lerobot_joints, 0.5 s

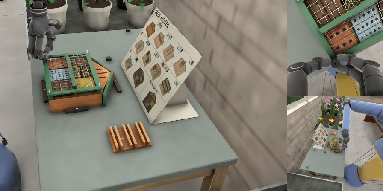R joints 86 48 -120 132 -68 -22 -58, 470 -246 90, -2 -2 -100, -67 -75 3, 12, tips 0 -20 158, 15 14 159, -15 14 159. Torso joints 907. Base. Camera 281 -1409 754, 40 69 -60, 89 -45 7
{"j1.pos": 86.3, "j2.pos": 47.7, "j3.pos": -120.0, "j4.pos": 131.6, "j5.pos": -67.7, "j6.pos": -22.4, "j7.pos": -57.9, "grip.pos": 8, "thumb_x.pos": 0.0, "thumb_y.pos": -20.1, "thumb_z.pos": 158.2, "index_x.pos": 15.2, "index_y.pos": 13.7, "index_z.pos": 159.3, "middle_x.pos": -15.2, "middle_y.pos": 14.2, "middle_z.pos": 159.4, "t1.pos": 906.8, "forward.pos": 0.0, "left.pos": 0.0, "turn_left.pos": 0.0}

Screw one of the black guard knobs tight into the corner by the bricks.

{"j1.pos": 84.5, "j2.pos": 50.5, "j3.pos": -117.4, "j4.pos": 131.6, "j5.pos": -67.1, "j6.pos": -21.5, "j7.pos": -3.6, "grip.pos": 0, "thumb_x.pos": 0.0, "thumb_y.pos": -10.4, "thumb_z.pos": 154.0, "index_x.pos": 15.2, "index_y.pos": 7.0, "index_z.pos": 155.5, "middle_x.pos": -15.2, "middle_y.pos": 6.9, "middle_z.pos": 155.6, "t1.pos": 906.1, "forward.pos": 0.0, "left.pos": 0.0, "turn_left.pos": 0.0}
